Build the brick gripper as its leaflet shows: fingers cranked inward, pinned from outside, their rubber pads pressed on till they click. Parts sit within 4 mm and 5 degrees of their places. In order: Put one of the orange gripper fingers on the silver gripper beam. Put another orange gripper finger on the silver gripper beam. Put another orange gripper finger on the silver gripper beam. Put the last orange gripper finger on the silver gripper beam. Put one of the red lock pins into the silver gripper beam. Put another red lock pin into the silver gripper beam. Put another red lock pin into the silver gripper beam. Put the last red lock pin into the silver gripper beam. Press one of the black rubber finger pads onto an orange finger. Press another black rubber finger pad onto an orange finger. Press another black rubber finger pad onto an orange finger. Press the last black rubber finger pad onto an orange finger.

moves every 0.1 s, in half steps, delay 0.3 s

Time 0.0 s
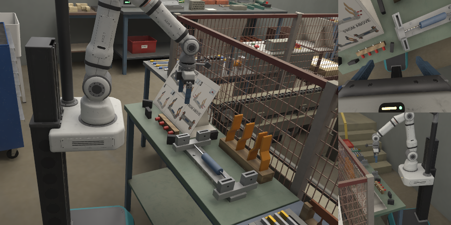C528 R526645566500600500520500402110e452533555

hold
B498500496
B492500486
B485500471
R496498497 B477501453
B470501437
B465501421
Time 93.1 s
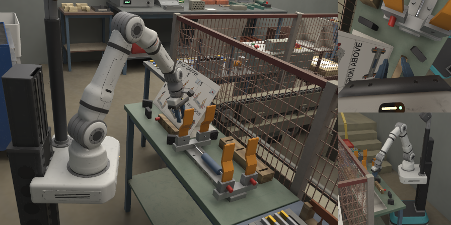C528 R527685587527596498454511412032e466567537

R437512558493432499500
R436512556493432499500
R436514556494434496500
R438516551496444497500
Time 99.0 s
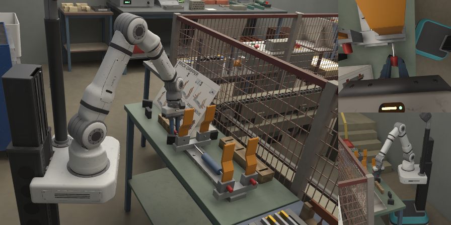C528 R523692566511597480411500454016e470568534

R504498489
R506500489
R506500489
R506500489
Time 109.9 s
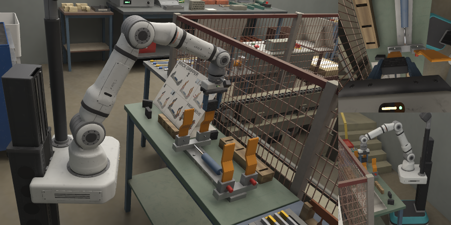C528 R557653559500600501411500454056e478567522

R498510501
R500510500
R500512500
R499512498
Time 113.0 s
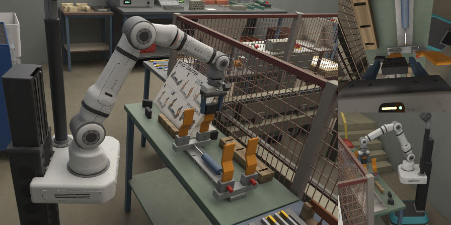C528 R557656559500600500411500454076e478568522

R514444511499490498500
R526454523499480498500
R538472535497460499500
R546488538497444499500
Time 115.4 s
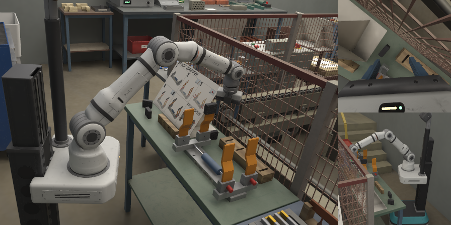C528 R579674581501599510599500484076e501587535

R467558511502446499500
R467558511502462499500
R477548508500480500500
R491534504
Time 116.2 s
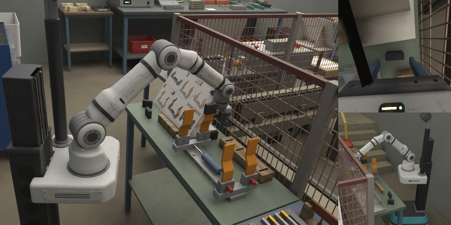C528 R571693585495599511592500540076e503591539

R501510502
R500524504500502500500
R497542508
R495554509
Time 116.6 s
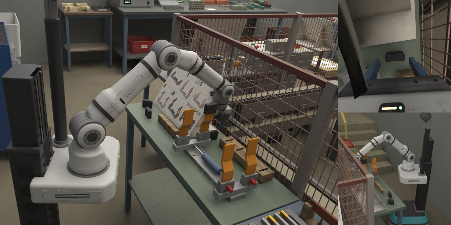C528 R570694585495599511592500540076e503591539

R496546506
R499532503
R500514500
hold
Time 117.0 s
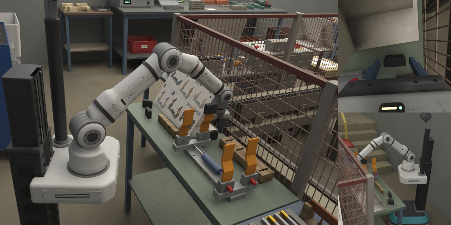C528 R570703586495599511592501539076e505596542

R500500500
hold
R500500500500500500460
R500500500500500500460
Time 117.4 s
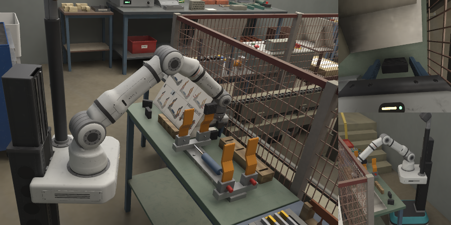C528 R570706587495599511592500539076e506597542

R500498500500500500460
R500498500500500500460
R500498500500500500460
R498500501500500500460
R500498500500500500490
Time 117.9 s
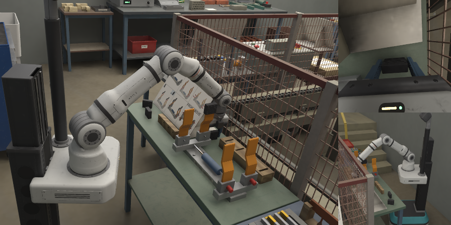C528 R570706587495599511592500539056e506597542

R499488498500500500490
R503476496500502500490
R509464491
R518454483500500500500
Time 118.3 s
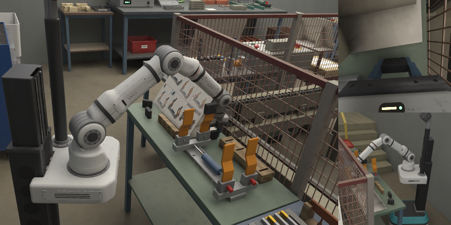C528 R570705587495599511592500539056e506596542

R536444468
R550438455
R558430440500496500500
R555422433500494500500
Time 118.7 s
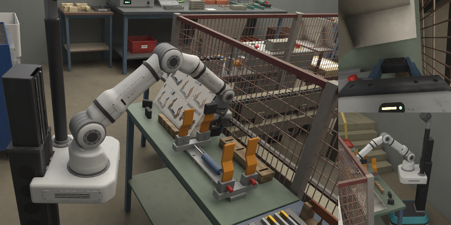C528 R574695583495599511592500539056e505594539

R538412429500494500500
R516406431499494498500
R487402435499494498500
R464400442500494500500
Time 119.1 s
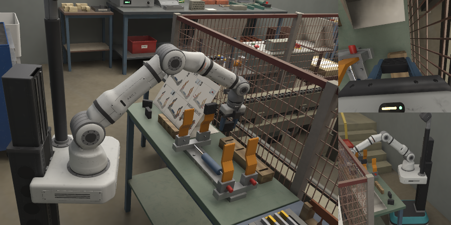C528 R585679569494599511591500542056e507591530

R442404452
R428412459
R415420465
R407426471
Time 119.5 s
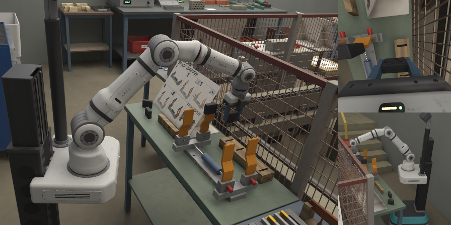C528 R579658557495599512589499545056e496579522

R397438477
R389450483
R385466490
R390482496
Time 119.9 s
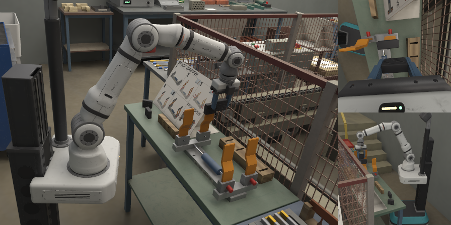C528 R556642549495599511589499545056e476566515

R408500501
R431514503
R461522503
R485520500
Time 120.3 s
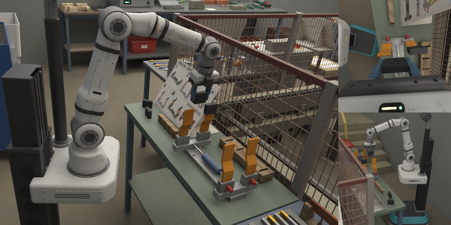C528 R536639548495599511589499545056e456559510

R496514500
hold
R500500500
hold
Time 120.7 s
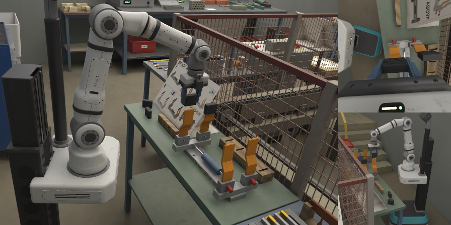C528 R531643548494599511589500545056e453558509

hold
R501504497500498500500
R503508496
R503510496
R502508495
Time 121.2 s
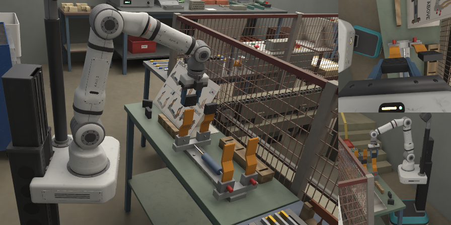C528 R531643548494599511589500545056e453558509

R502508495500498500500
R502510495
R501510497
R500510500
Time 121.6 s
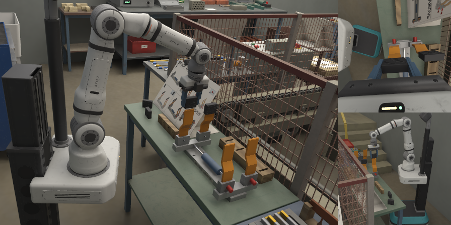C528 R532645547494599511589500546056e454558509

R500510500
R500512500
R500512500
R498512501
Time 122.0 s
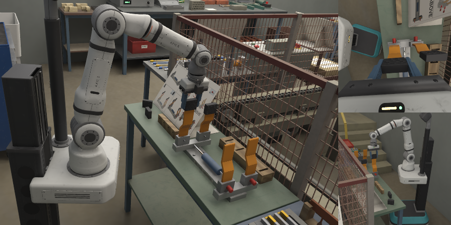C528 R532648547494599511588500547056e455558509

R499510503
R499510503
R499510503
R499512503
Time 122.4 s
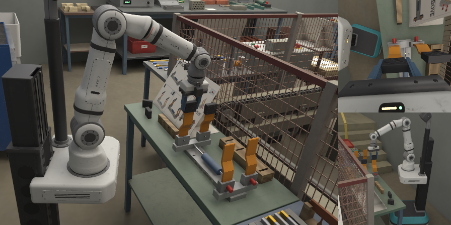C528 R532650547494599511588500547056e455559510

R498512501
R498510501
R500510500
R500510500
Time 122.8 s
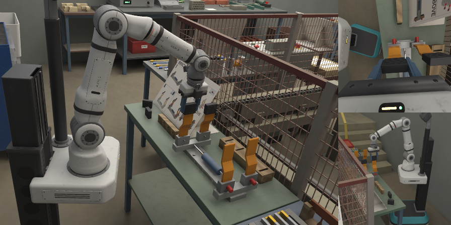C528 R532653547494599511588500547056e456559510

R500512500
R500510500
R500510500
R500512500
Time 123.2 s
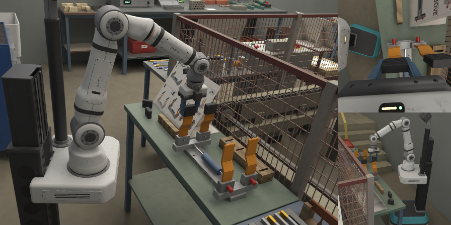C528 R532655547494599511588500547056e457559510

R500514500
R500516500
R500518500
hold
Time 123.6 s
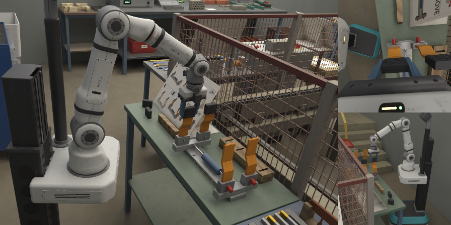C528 R532656547494599511588500547056e458559511

R499518503
hold
hold
R500510500
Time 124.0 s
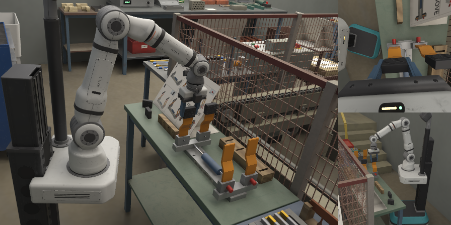C528 R532656547494599512588500547056e458559511

R500504500497500499500
R500500500495500498500
R500498500494500496500
R502498499494500496500
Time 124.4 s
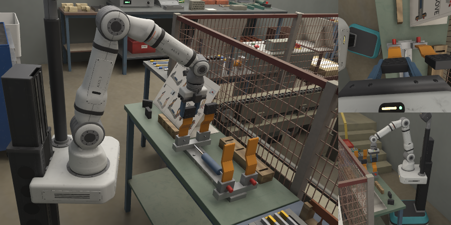C528 R532656548494599511588500547056e458559511

hold
R501500497499500498500
R501500497502500499500
R501500497503500501500
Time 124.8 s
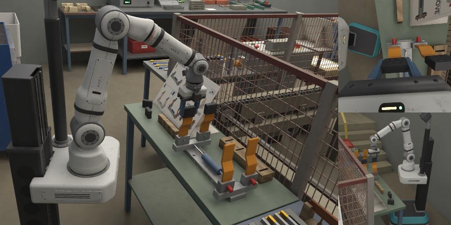C528 R532656548495599509588500547056e457559511

hold
hold
R500500500
R500500500499500498516
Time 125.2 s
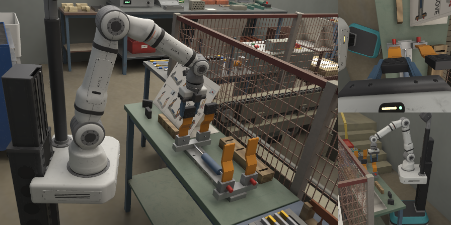C528 R532656547494599511588500547056e458559511

hold
hold
hold
R500498500
R500488500
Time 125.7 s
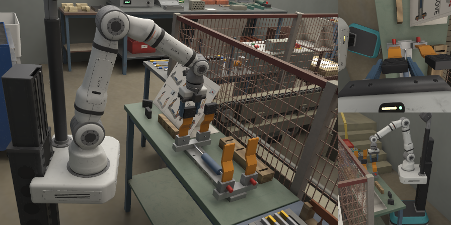C528 R532656547495599511588500547071e457559511

R501476497
R502460495
R503448496
R495456513
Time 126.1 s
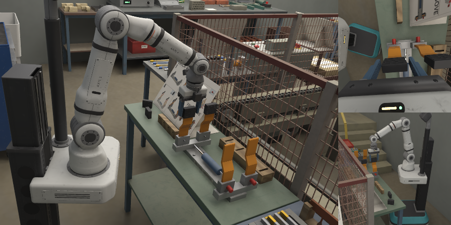C528 R532654547495599511588500547072e456559510

R486472535
R470494564
R459510587
R450530601
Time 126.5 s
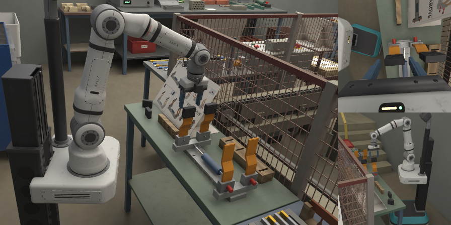C528 R530645552495599510588500547072e453558510

R448544606
R445556605
R446564602
R445566600
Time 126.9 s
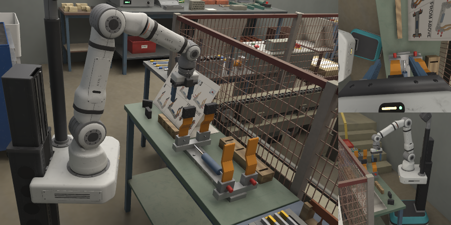C528 R521650570495599510588500547072e454559515

R447566600500502500500
R447564600495506498500
R447562600491512495500
R445558600489518494500
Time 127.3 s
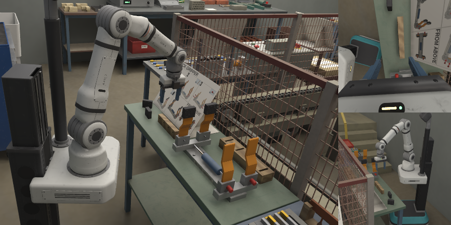C528 R510664592495599509589500546072e458562526

R447556600489518494500
R448558601492512497500
R449558599
R457558582
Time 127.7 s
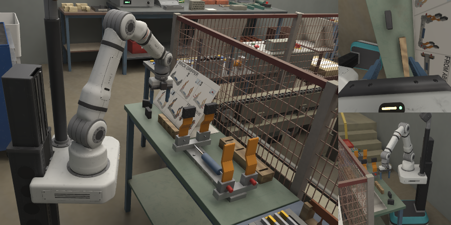C528 R497678616500600500594500535072e460569544

R467554562
R483544534
R494534511
R499518503
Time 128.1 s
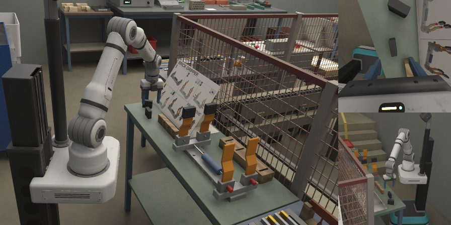C528 R488689632500600499594500534072e460578560

hold
hold
hold
R499510498500498500470
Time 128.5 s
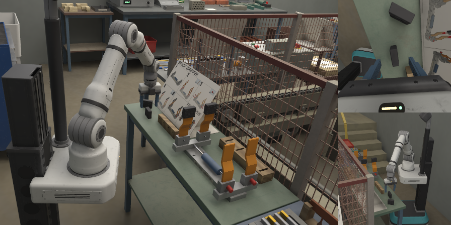C528 R488693632500600499594500534072e460581563

R499524498500494500500
R500542500500494500500
R500554500
R500550500
R499534498
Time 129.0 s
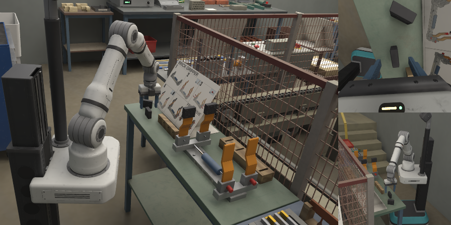C528 R488696632500600500593500537062e461583565

R499516498
hold
hold
R500498500500500500460
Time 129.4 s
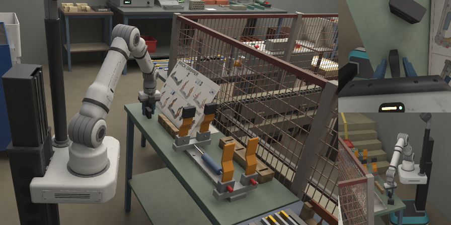C528 R488706632500600499593500537042e462586569

R500498500500498500460
R500500500500498500461
R500500500
hold
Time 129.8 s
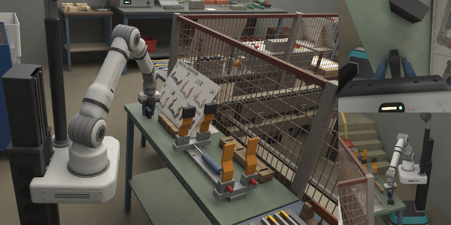C528 R488706632500600499593500537030e462586568

hold
R500498500
R500488500
R502474499
R507454492
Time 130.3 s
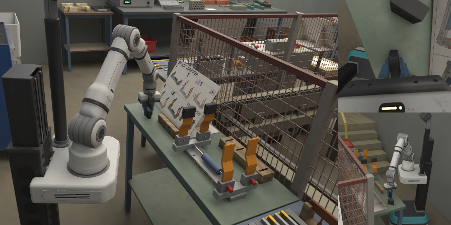C528 R488706632500600499593500538021e462586568

R515440480
R531430457
R547426436500502500500
R559426424500504500500
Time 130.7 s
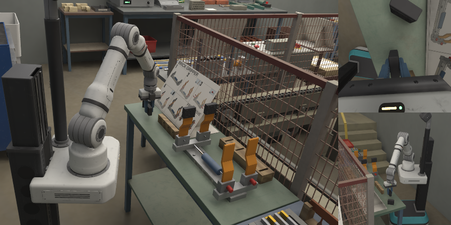C528 R490695629500600500593500538021e462581564

R562426420500506500500
R562428416498512501500
R565430412498520501500
R568432413497528499500
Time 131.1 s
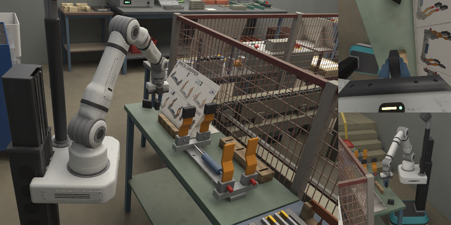C528 R501681615500600501594500535021e463572549

R567432416499536498500
R566434414500540500500
R568434413498542501500
R570434412498544501500
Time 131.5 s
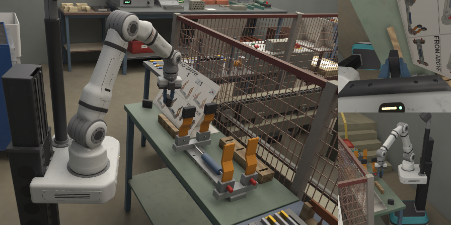C528 R515667597500600500599500517021e463565534

R570434414497544499500
R571434412499544498500
R572438413499544498500
R573442411498544501500
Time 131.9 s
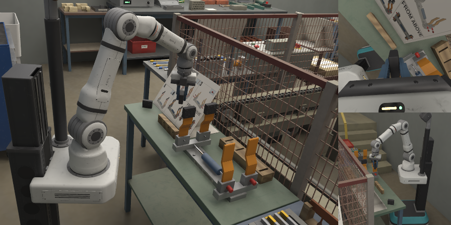C528 R531651576500600500598500481021e463562524

R574448408498544501500
R575456405500544500500
R576464403499542498500
R577474400497542499500
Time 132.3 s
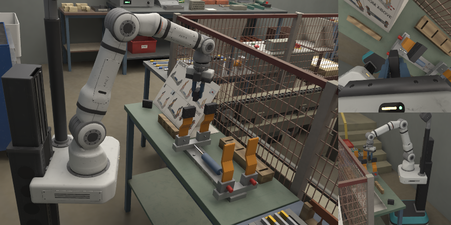C528 R547639557499600500587501451021e465562518

R577482400498542501500
R576492398500542500500
R575498395499540498500
R573504396499534498500
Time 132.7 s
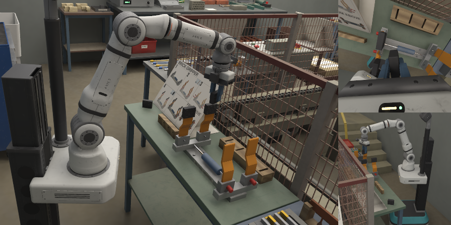C528 R563633536499600500568501426021e474564513

R573510396499526498500
R571516396500516500500
R567520403498510501500
R555526419497504499500
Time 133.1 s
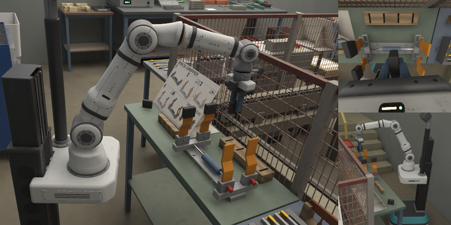C528 R577634516500600500550500414021e486570507

R540528439
R523524465
R510520484
R501512497
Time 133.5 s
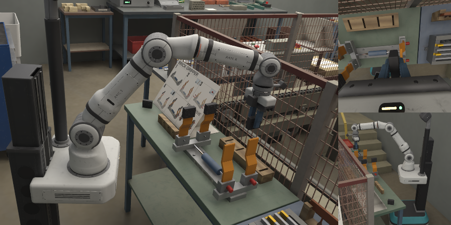C528 R589640498499600500546500411021e497577501

R498504501
hold
hold
R498502501
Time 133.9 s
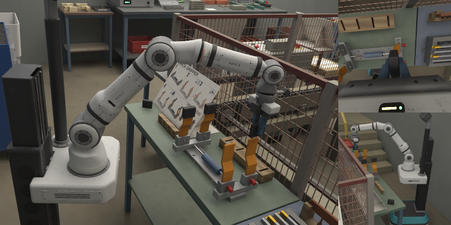C528 R590642497500600499547500411021e498578500

R495506498
R495508498501500502500
R494508496
R494508496
R495508498
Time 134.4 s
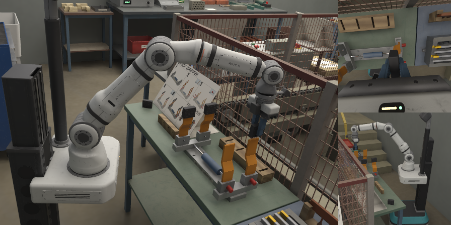C528 R590643497500600499547500412021e498578500

R496510502
R498512501
R500510500
R500512500
